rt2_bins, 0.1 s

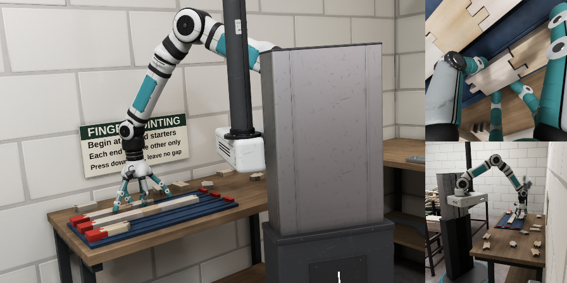R 391 460 35, 0 -1 -100, 91 41 -1, 46, tips 0 -33 147, 100 -33 139, 18 24 146, -18 24 147, -100 -32 139. Base. Camera -995 413 439, 98 -16 -15, -17 -98 -7

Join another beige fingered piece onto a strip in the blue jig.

0 127 129 128 128 128 128 205 128 128 128 128 128 128 128 128 128 128 128 128 128 128 128 128 128 128
